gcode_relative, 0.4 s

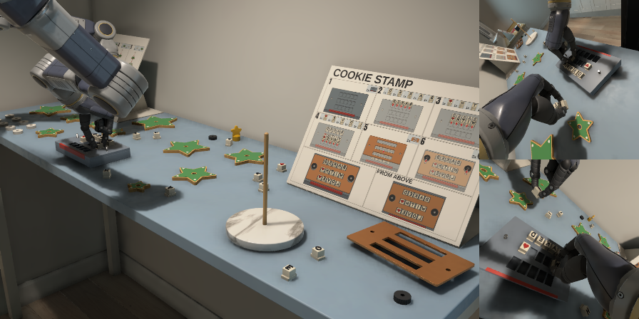R 393 58 45, 1 -1 -100, 100 -4 1, 4, tips 16 33 124, 16 58 125, 7 45 63, -10 43 56, -22 41 51. L 516 186 88, 0 0 -100, 29 96 0, 3, tips 15 -33 124, 17 -59 125, 6 -45 62, -10 -43 55, -22 -41 50. Base. Camera -246 -1144 473, 65 67 -34, 72 -70 0

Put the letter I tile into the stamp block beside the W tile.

T1 G91 G1 X-2.9 Y0.0 Z1.2 A0.0 B0.0 C0.0 S5.1
T1 M100 (thumb) -2.1 -17.4 5.1
T1 M100 (index) -2.1 16.7 6.0
T2 G91 G1 X0.0 Y0.0 Z0.0 A0.0 B0.0 C0.0 S0.0
T2 M100 (thumb) 1.6 -0.2 -0.2
